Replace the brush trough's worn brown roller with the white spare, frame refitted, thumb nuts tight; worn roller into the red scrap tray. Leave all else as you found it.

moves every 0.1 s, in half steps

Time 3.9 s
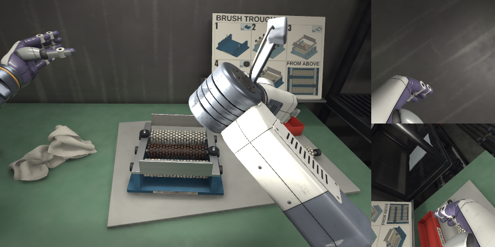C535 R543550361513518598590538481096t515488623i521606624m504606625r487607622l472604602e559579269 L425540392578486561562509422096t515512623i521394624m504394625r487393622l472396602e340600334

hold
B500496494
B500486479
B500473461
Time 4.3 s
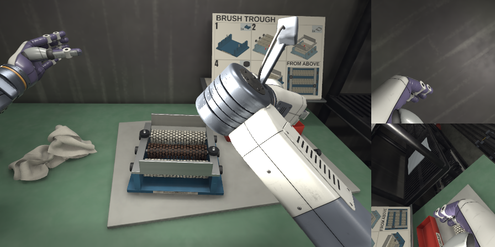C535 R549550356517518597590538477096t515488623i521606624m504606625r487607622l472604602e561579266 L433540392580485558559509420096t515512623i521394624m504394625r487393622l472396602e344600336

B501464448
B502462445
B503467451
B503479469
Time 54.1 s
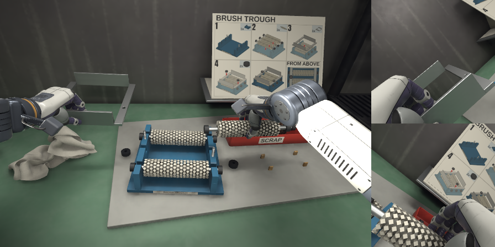C535 R542589381498597526492474596041t516517624i522573625m504573625r488574622l472569609e578565269 L431583377513585552479553418001t516463624i522445625m502450624r487450622l472450608e336559337

R375496492486506501500
R377498492488508501500t501534490i499481495m501490497
R377502490488508499500t501532491i499482496
R377510490488508499500t501529493i500484497m500491498r500497500 Lm503510494l501502499
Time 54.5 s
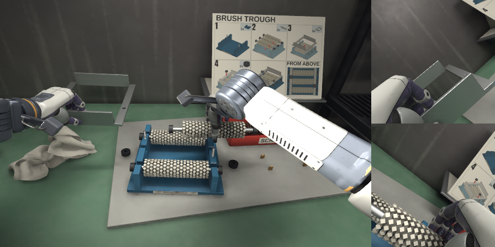C535 R518590379500598518498482598041t516517624i521573626m504573625r488574622l472569609e574561282 L431583377513585552479553418001t516463624i522445625m502449624r487450622l472450608e336559337

R383522492488506501500t500527494i500485497m500492498e458472578
R394536493488506501500t500525494
R418536492492504500500t500523495i499487497m500493498 Lm500508495
R446526495494504500500t500522495r500497499
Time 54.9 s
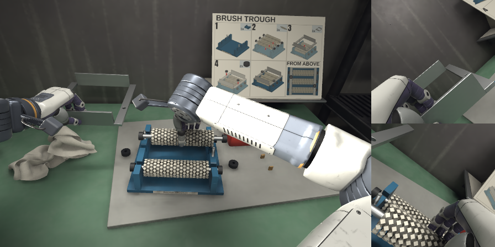C535 R498596378500599511501489599041t515517624i521573626m504574626r488574622l472568609e566557296 L431583377513585551479553418002t516463624i522445625m506449624r487450622l472450608e336559337

R472512495i499488497
Rt500523495i500487497
Rt500527494i500485497m500492498
Rt501530492i500483496m501491497 Ll502503498
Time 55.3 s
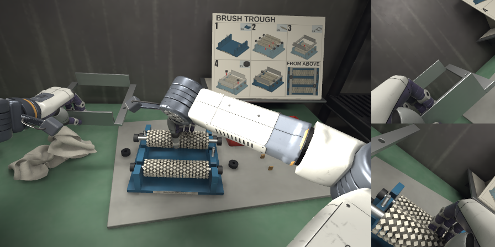C535 R496598377500599510502490599041t515517624i522573626m504574626r487574622l472568609e564557299 L431583377513585552479553418002t516463624i522445625m506449624r487450622l472450608e336559337

R500498500t501531492
R500502500i499483496
R500506502500498502500 Ll502504498
R500516500500496502500
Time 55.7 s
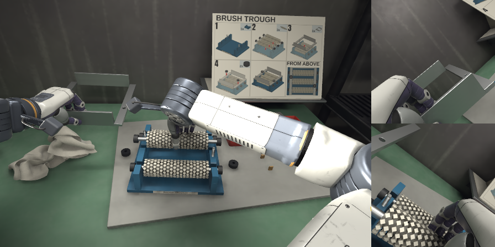C535 R496599378499599510502490599041t515517624i521573626m505574625r487574622l472568609e564557299 L431583377513585552479553418002t516463624i522445625m506449624r487450622l473450608e336559337

R500528500t501529493m500491498
R500538498
R500538498
R500530498t501527494i499485497
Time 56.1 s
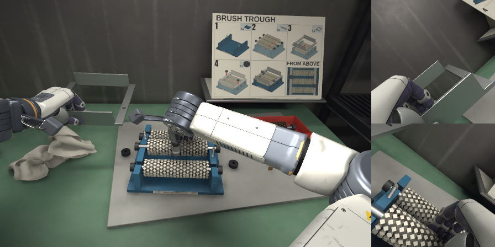C535 R496606378499599510501490599041t515517624i521573626m504573626r487574622l472568609e565561299 L431583377513585552479553418002t516463624i522445625m506449624r487450622l473450608e336559337

R500522498m500492498
R500514500t500526494
R500510500i500486497
R500506500t500513498i500493499m500496499r500499500
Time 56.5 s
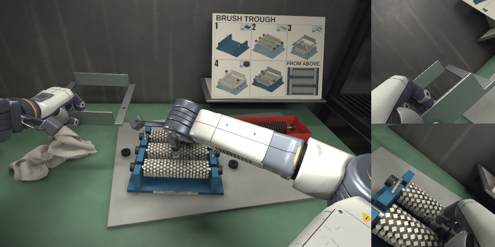C535 R496609378499599510501490599041t515517624i521573626m504573626r487574622l472568609e565563300 L431583377513585552479553418002t516463624i522445625m506449624r487450622l473450608e336559337

Rt501500500i500499500m501500500r501500500
Rt500498500i500502500m500502500r500502500l500502500
Rt500496500i500504500m500504500r500504500l500505500 Lm499509494l503504498
Ri500504500m500505500r500505500l500505500
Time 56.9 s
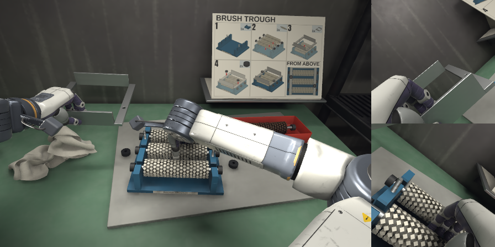C535 R496609378499599510501490599047t516513625i521576626m504575626r488576622l472571609e565563300 L431583377513585552479553418002t516463624i522445625m505449624r487450622l473450608e336559337

Rr500503500
Rm500504500
Rm500504500
Rm500505501
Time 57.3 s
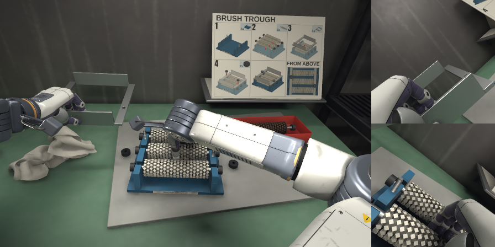C535 R496609378499599510501490599050t515512625i521578626m504576625r488579622l472573609e565563300 L431583377513585552479553418002t516463624i522445625m504449624r487450622l473450608e336559337

Rm500505501
Rm500506501
hold
Rm500506500
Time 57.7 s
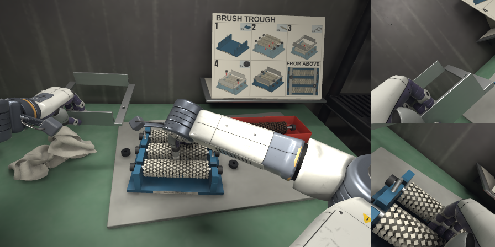C535 R496609378499599511501489599050t515512625i521578626m504577626r488579622l472573609e565563300 L431583377513585552479553418002t516463624i522445625m504449624r487450622l473450608e336559337

hold
hold
Rm500506501
hold
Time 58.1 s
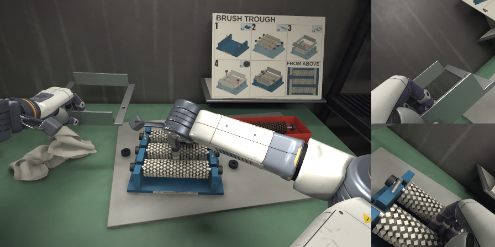C535 R496609378499599511501489599051t515512625i521578626m504578625r488579622l472573609e565563300 L431583377513585552479553418002t516463624i522445625m504449624r487450622l473450608e336559337

hold
R500494502e498488500
R500482502
R500456502 L504498498
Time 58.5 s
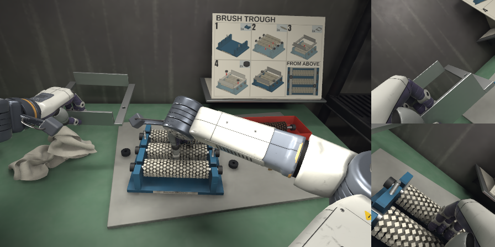C535 R496607378499599510501490599053t515512625i521578626m504583626r488579622l472573609e565561299 L431583377513585552479553418002t516463624i522445625m504449624r487450622l473450608e336559337

R498426498500500500500t500502500i500497500m500500499r500499500 L514498493
R504402506504500500500t500506500i500493499m500488499r500495500 L531498484502502498500
R513398517506498500500 L549500478
R526404537512496499500t499506500m500493500r500495500e498468492 L567504473500500500500e574486538
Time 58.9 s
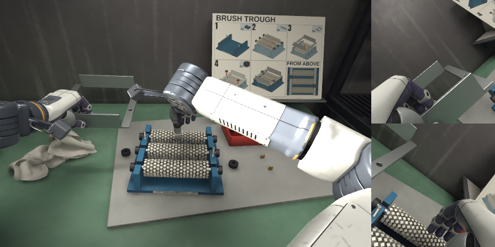C535 R497588380499599513500487599040t516517625i521572625m504573625r488574622l472573609e564555299 L438584374514585551479553418002t516463624i522445625m504449624r487450622l473450608e342559340

R535418552520496499500t499505500m500496500r500497500e501478490 L580506468500500500500l501503499e592482541
R545440568526494501500t500505500e506498492 L588506464500502500500e600484539
R554460579530494500500t500505499i500498500e510514494 L592506461500502500500e610490535
R552480579530494500500t501515497i500492499m500495499 L596506461500502500500e618490528
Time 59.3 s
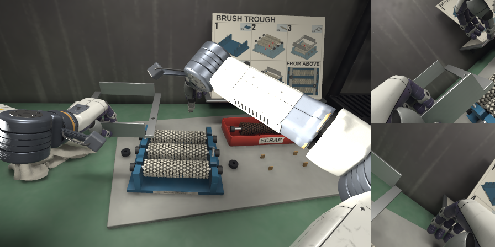C535 R507577395499595530496470595032t515523624i521570625m504571625r488572622l472573609e565554297 L456586367514586548478550416002t516463624i522445625m504449624r487450622l472450608e361556348

R543494566526496501500t500501500i500500501m500500499 L600508461500500500500e621492522
R530502545518496501500m500501500 L602508457500502500500e621496514
R515502523 L602508455500502498500e618500506
R504500508i500502500 L600506457500502498500e616500496
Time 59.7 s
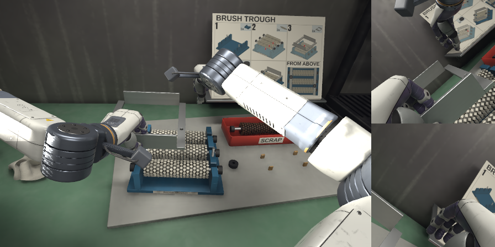C535 R512577404497592540494460592032t515524624i521571626m504571625r488572622l472573609e566557297 L476588359515588546478548415002t516463624i522445625m504449624r487450622l473450608e385555351

R500498500502500500500 L598506459500500498500e610498490
R500500498 L584506464500500500500e595498485
L571504468500502500500e573480480
L551502479e549470482
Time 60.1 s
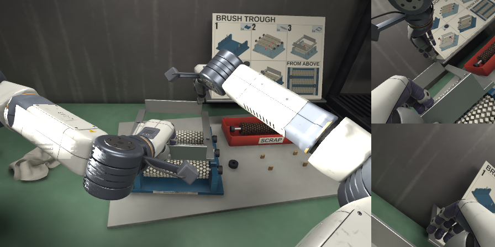C535 R512577404497592540494460591033t515523624i521571626m504571625r488572622l472573609e566557297 L493590352515589544477546414002t516463624i522445625m504449624r487450622l472450608e405555348

L531500486e531478486
L516498491e518492493
Le508500498
hold
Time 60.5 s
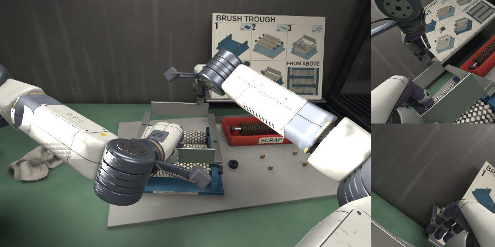C535 R512577404498591540494460591033t515523624i521571626m504571625r488572622l472573609e566557297 L496590350515589544477546414001t516463624i522445625m504449624r487450622l472450608e409552346

hold
hold
R502504498
R504512498t500505500i500494500m500495500r500495500l500495500
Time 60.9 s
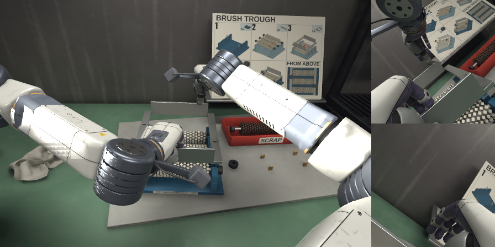C535 R512577404498591540494460591032t515523624i521571626m504571625r488572622l472573609e566557297 L496590350516589544477546414002t516463624i522445625m504449624r487450622l472450608e409552347

R502526498
R500536498t500505500i500493500m500495500r500495500l500495500
R498538498t500505500i500493500m500495500r500495500l500495500
R500534500t500504500i500493500m500495500r500495500l500495500
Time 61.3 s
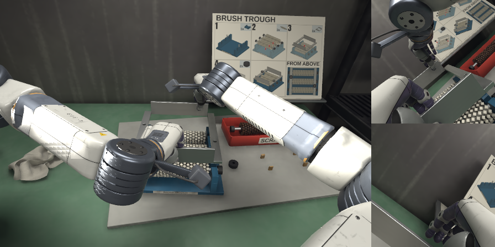C535 R512584403498591540494460591018t515530624i521562626m504564625r488565622l472567609e567560297 L496590350516589544477546414002t516463624i522445625m504449624r487450622l472450608e409552347

R500524500t500504500i500493500m500495500r500495500l500495500
R500516500t500504500i500495500m500495500r500495500l500495500
R500506498t500504500m500495500r500495500l500495500
Rt500505500i500498499m500495500r500495500l500496500
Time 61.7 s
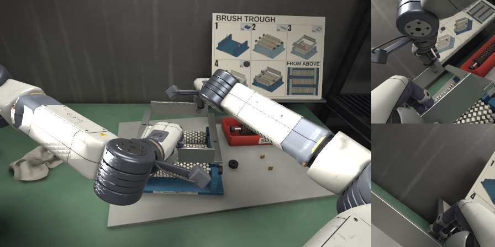C535 R512587403497591540494460591009t515534624i521557626m504559625r488560622l472561609e567562297 L496590350516589544477546414001t516463624i522445625m504449624r487450622l472450608e409552347

Rt500503499i500497499m500499500
Rt501513495i499490497m500497498r500492500l500495500
Rt502522491i499485495m500495497l500493500
Rt502519493i499486495m500496498
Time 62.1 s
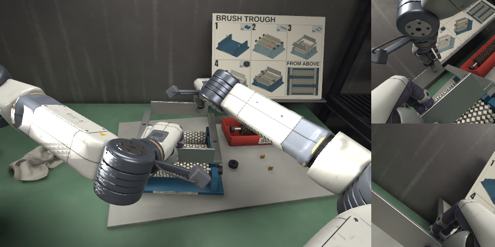C535 R513587403498592540494460591002t516538623i521555626m504555624r487553623l472554609e567562296 L496590350516589544477546414001t516463624i522445625m504449624r487450622l473450608e409552347

R498500500r500495498
R498504500t501517494r501495497 L500500500502498500500
R498508500500500502500t501514495i498489496r501495498 L500504500
R498512500t501512496i499491497m500499500r501496498 L500508500
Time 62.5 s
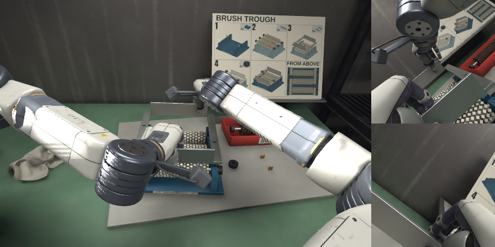C535 R512588404497592540494460591002t515537624i521555626m504555624r487553623l472552609e567562297 L496591351515589543478546414001t516463624i522445625m504449624r487450622l472450608e409553347

R500516500t500509497i499492497r500497498 L500514500e502502500
R500520498t500507497i500493497m500501500r500496498 L500518498e502502500
R500520498t500505498i499494498r501497498 L500518498l503503498e504504500
R500516498t500504499i499495498m500501500r501497499 L500514498e502508502
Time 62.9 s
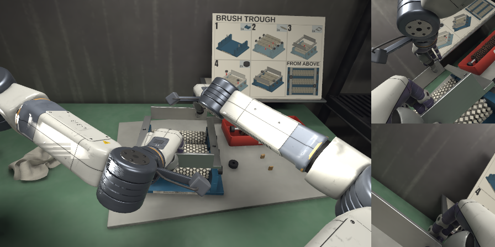C535 R512592404497592540494460591003t515536624i521555626m504556624r487553622l472552609e567564297 L496595350515589543478546414001t516463624i522445625m504449624r487450622l473450608e410554347

R500512500t501508498i499493498m500499500 L500510500e504504500
Rt501513496i499490496m500498499 Le502500500
Rt501514495
R500500498t501513496m500498499r500496498l500499500
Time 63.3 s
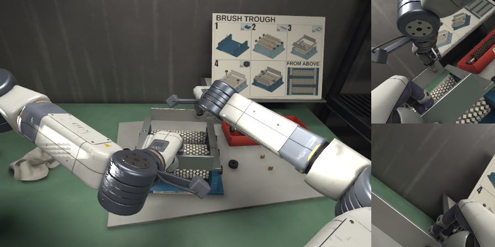C535 R512593404497592540494460591002t515537624i520554626m504555624r487553622l472552609e567565297 L496596351515589543478546414001t516463624i522445625m504449624r487450622l473450608e410555347

Rt501511497i500491497
hold
Rt501510497i500491497m500499500r501496498 L500498500
R500502500t501508497i500492497 L500502500
R500506500t500506498i500493498m500500501 L498506500
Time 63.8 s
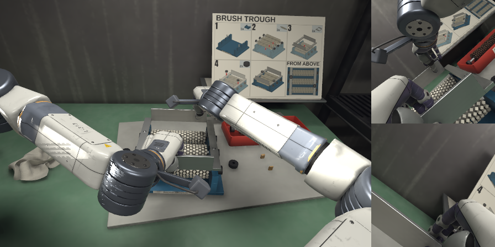C535 R512593404497592540494460591002t515537624i521555626m504555624r487553622l472551609e567565297 L496596351515589543478546414001t516463624i522445625m504449624r487450622l473450608e410555347

R498516498t500504499i499494498r501497499 L498512498
R498522498t500504499i499495498 L498518498
R500520498t500503499i499495498 L500518498
R500514500t500502500i500496499m500501500 L500512500
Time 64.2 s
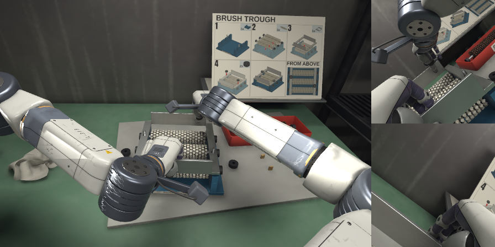C535 R512597404497592540494460591004t515536624i521555626m504555625r487553622l472551609e567566297 L496600350515589543478546414001t516463624i522445625m504449624r487450622l473450608e410557347

R500510500r500498499 L500506500
Rt500502500i500497499 L500506500500500500500t500469485i498516493m500507496l501503499
R500504498t500501499i500499499m500499500r500499500 L500504500t500489496i499506498m500502499l500501500
Rt500499500i500501500m500501500r500501500l500501500 Lt500501500i500499500m500499500r500499500l500499500
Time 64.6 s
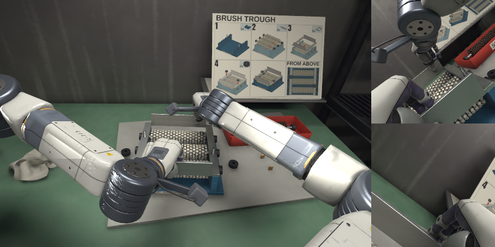C535 R512598404497591540494460591005t515535625i521555626m504556625r487553623l472551609e567567297 L496601351515589542478545413002t516463624i522444625m504449624r487450622l473450608e410558348

Rt500497500i500503500m500503500r500503500l500504500 Lt500503500i500497500m500497500r500496500l500497500
Rt500495500i500505500m500505500r500505500l499506500 Lt500504500i500495500m500495500r500494500l500495500
Rt500484500i500521499m500516500r500518500l500522500 Lt499516500i500483500m500485501r500481500l499479501
Rt500486500i500517499m500516500r501521499l500520500 Lt499519500i499482500m500480501
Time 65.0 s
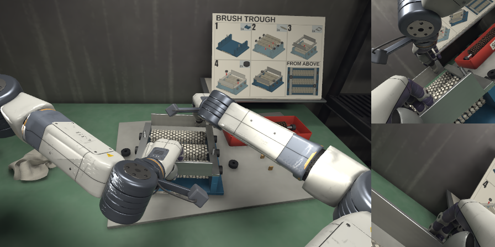C535 R512599403497592540494460591017t515530624i521562626m504562625r487560623l471559609e567567297 L496601351515589543478546414015t516470624i522438625m504442624r487442622l472443609e410558347

Rt500490500r501515499 Lt499513500i499488500m500484501r501488499l500483501
Rr500506499l501507500 Lt500504500r500491500l501491500
Lt500499500
Ri500499500 Lt500498500
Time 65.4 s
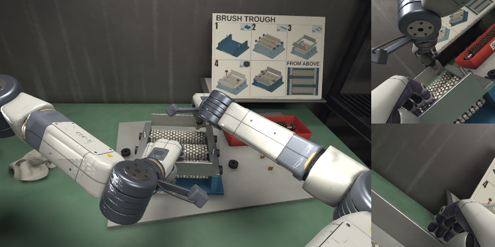C535 R512599403497591540494460591039t515520624i521575625m504574625r487575622l472576609e568567297 L496601351515589543478546414041t515482624i521426625m504426625r488426622l473425609e410558347

Lr500499500
hold
hold
R500486500 L500488500
R500472500e498482498 L500470500e498478496
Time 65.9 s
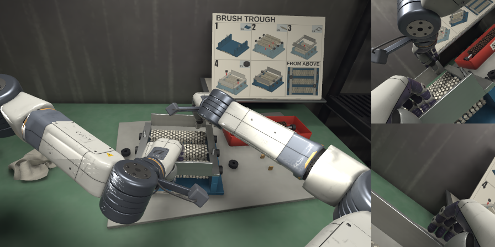C535 R512597404497591540494460591039t515520624i521574625m504574625r487575622l472576610e567567297 L496600351515589543478546414040t515481624i521426625m504426625r488425622l473424609e410558347

R504452496498498500500e500472496 L500444500e494464494
R511444489496496498500e503470488 L498428500e488458495
R533454472488490499500 L489430511496500502500e478450493
R554476453478486497500 L475446523492498504500e462448496
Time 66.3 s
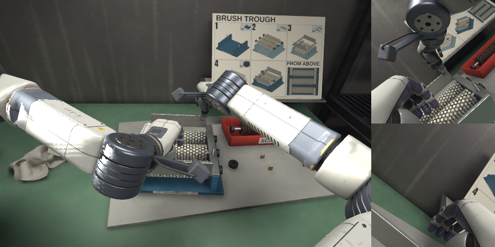C535 R516589400496594535490465593039t515520624i521574625m504574625r487575622l472576610e568562294 L494587352514590542478544413040t515481624i521426625m504426625r488425622l473424609e408550346

R573494438470480496500 L456468546486498505500e438466505
R579506430466476494500 L437486563480496507500e415494516
R577528430466474494500 L426498574474496507500e409510517
R569548436470476492500 L424502574474496507500
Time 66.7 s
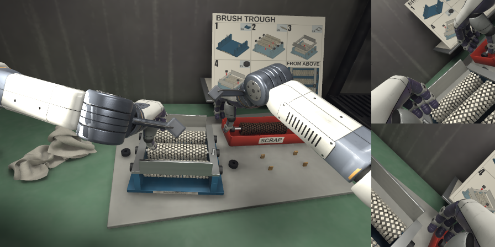C535 R531591385496599513474486596039t515520624i521574625m504574625r487575622l472576610e573561283 L482585364509595529478530407040t515481624i521426625m504426625r488425622l473424609e394547348

R561572445474480491500 L424504576474496507500
R550584455480484493500 L424512574474496507500
R531586472486490495500 L424530576474496507500
R515574487 L426550574476496507500
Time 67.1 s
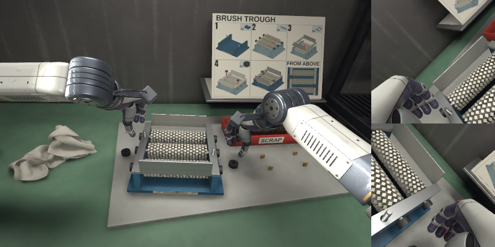C535 R540607377500600501465499594039t515520624i521574625m504574625r487575622l472576610e576566277 L467589378504599512479513403040t515481624i521426625m504426625r488425622l473424609e378552350

R502550498 L433570565478498507500
R502530500 L443582555482498505500
R500514500 L460588538488498503500
L477586523494498502500
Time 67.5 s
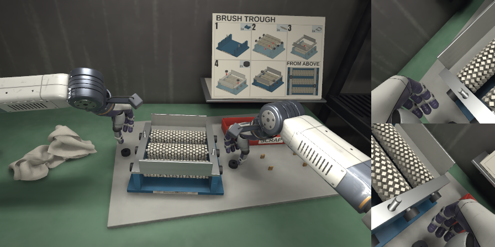C535 R540613377500600500465500594039t515520624i521574625m504574625r487575622l472576610e576568277 L456605387501600501480501402040t515481624i521426625m504426625r488425622l473424609e369562351

L490566508
L498542502
L500520500500500500500
L500508500
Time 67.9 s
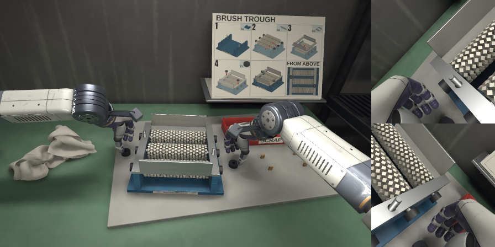C535 R540613377500600500465500594039t515520624i521574625m504574625r487575622l472576610e576568277 L456613388500600500481500402040t515481624i521426625m504426625r488425622l473424609e368567351

hold
hold
hold
R502506500 L500504500
R502512500 L500510500
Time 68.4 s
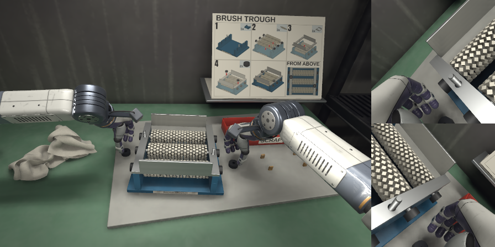C535 R540614377500600500465500594039t515520624i521574625m504574625r487575622l472576610e576568277 L456614388500600500481500402040t515481624i521426625m504426625r488425622l473424609e368568351

R502522500 L502520500
R502528500t500506500i500495500m500494500r500494500l500495500 L502528500t500494500i500506500m500506500r500507500l500506500
R500530500t500505499i500499500m500499500e500500500 L500530500t500496500i500502500m500501500r500506500l500505500
R500528500t501519496i499491499m500495499l500495500 L500528500t501481496i499509498m500505499r500505500l500505500
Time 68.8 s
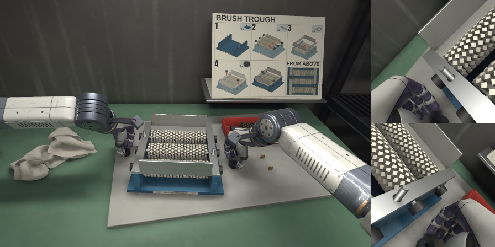C535 R540619377500600500465500594032t515524624i521571625m504571625r487570622l472572610e577569277 L456619388500600500481500402032t515476624i521429625m504429625r488431622l473429609e368570351

R500520500t500504500i500496500m500495500r500494500l500496500 L500520500t500496500i500505500m500505500r500506500l500505500
R500514500m500496500r500495500l500495500 L500512500t499501500i500504500m500505500
Rt500493502i500502501m500496501r500495500l500495500 Lt500504501i500498500m500499500r500503500
Rt501510497i500495499m500499499r500498500 Lt502482495i500507498m500502499
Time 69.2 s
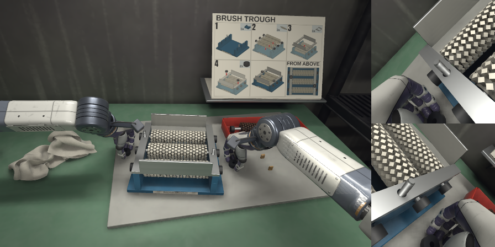C535 R540621377500600500465500594025t515527624i521568625m504567625r487565622l472567610e577570277 L456621388500600500481500402027t515474624i521432625m504433625r488436622l473433609e368572351

Rt503528489i499485495m501494497 Lt504464485i499517494m500509496r500501500l500502500
Rt504535486i499480494m501491497r500498500l500498500 Lt505457478i499524492m500513496
Rt503529488i499482494m501489496 Lt505462480i499526491m501514495
R500492500t503527489i499481494 L500494500i499528490m501515495r500501500
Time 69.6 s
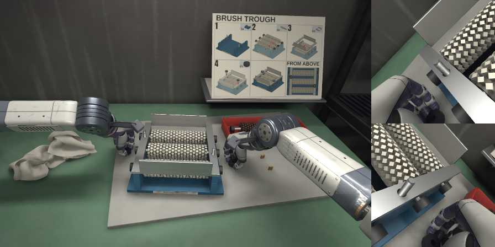C535 R540621377500600500465500594020t516533623i521568625m504568625r487562622l472565610e577570277 L456621388500600500481500402020t516466622i521430625m504432625r488437622l473434609e368572351

R500480500m500488495 L500482500t503470486i499526491m501514495l500501500
R500456500t502525490i499481494m500488496 L500456500t502477491i499521493m501511496
R500430498i499482494m500489496 L500428500t501478492i500520494e500460498
R494408496500494500500 L506408500500494500500t501480493i500518495m501509497e514448499
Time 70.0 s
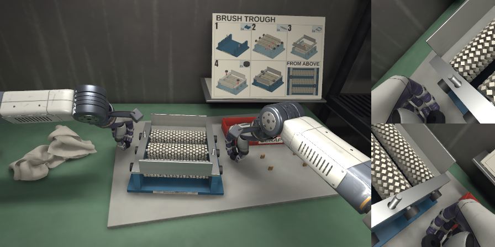C535 R540614377500600500465500594020t516532623i521567625m504567625r487562622l472564610e577568277 L456614388500600500481500402021t516468623i520432625m504433625r488437622l473435609e368568351

R482398491500486500500t502524491i499484495 L516398497500486500500t501481493i500516495m501508497e528440499
R465404484500472500500t502523491m501490497 L532404496500472500500t501481493i500514496m500506498
R449418475498456500500t502522492 L548416496500456500500t501481494i500513496
R438442471498446500500t502525490i500483494 L560442495500446500500t501479493i499514496m500507498
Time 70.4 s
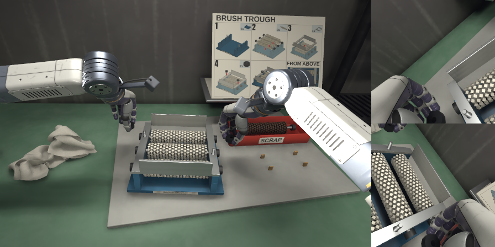C535 R534595374500600500448500586020t516532623i521567625m504567625r487562622l472564610e575564279 L461595388501600500499500400021t515469623i521433625m504433625r488437622l473435609e378557351

R434472469500442500500e491488520 L562472495500444502500t502475491i499516495m501508497
R443498473500450500500 L552498495500450502500t503472488i499518494e600484489
R457512480500464502500 L538512496500464500500t503471488i499519494m501509497e570486489
R477516487498480502500t502524491i498485495 L520512499502480500500t503472488m501509496
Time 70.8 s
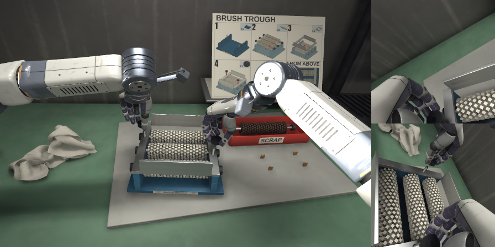C535 R522593368500600500422500562020t515532623i522566625m504567625r487562622l472564610e574562282 L472593387500600500534500406021t515468623i521432625m504433625r488437622l473435609e398552349

L508508500t503475490i499517494
R496502498 L502502500t502482494i500514496m500507497
R498500500500500500500 L498500500500500500500t502483494m500507498
Li500513496
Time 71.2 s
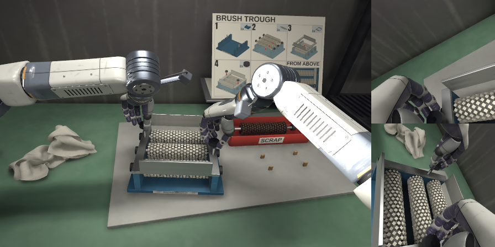C535 R521593368500600500420500561020t515532623i521567625m504567625r487562622l472564610e574563282 L473593387500600500536500407021t515469624i521432625m504433625r488437622l473435609e400552349

L500500500m501506498
hold
hold
L500502502t502481493i499514496m500507497
